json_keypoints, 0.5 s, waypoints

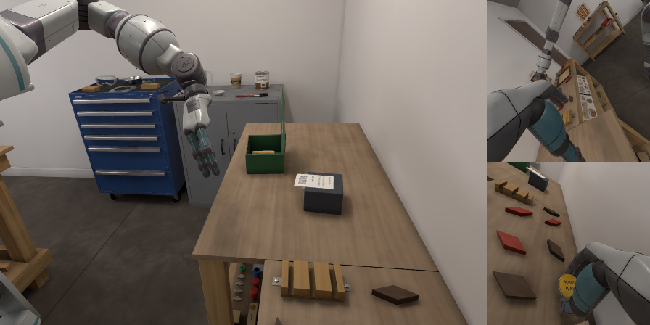R 887 -172 23, 0 0 -100, 43 91 0, 51, tips 21 22 153, 30 93 155, 5 92 154. L 411 395 213, 30 -9 -95, -21 96 -16, 119, tips 21 14 152, 30 -130 153, 6 -130 154. Base. Camera 624 -284 559, -16 88 -45, 99 15 -6
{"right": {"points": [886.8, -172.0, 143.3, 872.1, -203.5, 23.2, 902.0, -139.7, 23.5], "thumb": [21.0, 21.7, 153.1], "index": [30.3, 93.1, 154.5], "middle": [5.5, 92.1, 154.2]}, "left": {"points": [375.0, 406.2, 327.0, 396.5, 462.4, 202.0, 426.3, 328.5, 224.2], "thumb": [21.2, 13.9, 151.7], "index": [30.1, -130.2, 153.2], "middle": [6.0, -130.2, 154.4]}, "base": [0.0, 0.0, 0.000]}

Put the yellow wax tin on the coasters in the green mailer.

{"right": {"points": [849.6, -170.0, 256.7, 838.5, -195.1, 136.6, 862.3, -144.4, 136.9], "thumb": [21.5, 32.2, 151.9], "index": [30.0, 85.5, 153.5], "middle": [5.6, 88.3, 153.2]}, "left": {"points": [374.7, 406.2, 327.3, 396.2, 462.4, 202.3, 426.0, 328.5, 224.5], "thumb": [21.3, 13.5, 151.9], "index": [29.7, -129.9, 153.4], "middle": [6.2, -130.1, 154.4]}, "base": [0.0, 0.1, 0.000]}
